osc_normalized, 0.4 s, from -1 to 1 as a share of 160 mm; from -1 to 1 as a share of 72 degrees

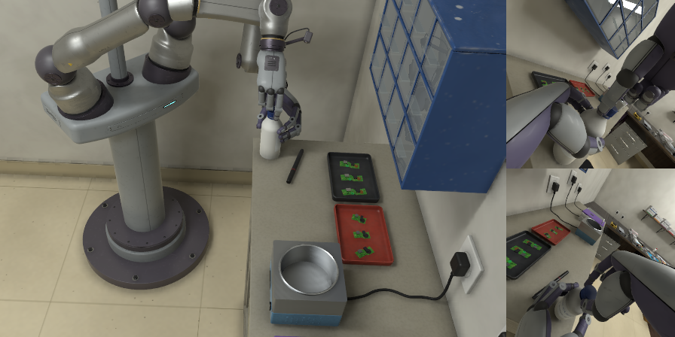R 578 106 147, 2 0 -100, 69 -72 2, 2, tips 16 33 136, 24 70 138, 6 32 79, -11 27 70. L 580 102 93, 31 -92 -25, -95 -32 -1, 45, tips 17 -20 137, 25 -80 138, 5 -83 138, -15 -84 133. Camera 1283 -655 952, -51 50 -70, 67 74 5

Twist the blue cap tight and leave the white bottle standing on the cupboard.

[0.000, 0.000, 0.000, 0.000, 0.000, 0.000, 1.00, -0.008, -0.041, 0.016, 0.006, 0.043, 0.025, 0.000, 0.000, 0.000, 0.000, 0.000, 0.000, 0.000, 0.000, 0.000, 0.000, 0.000, 0.000, 0.42, 0.000, 0.000, 0.000, 0.000, 0.001, -0.006, 0.000, 0.000, 0.000, 0.000, 0.000, 0.000]
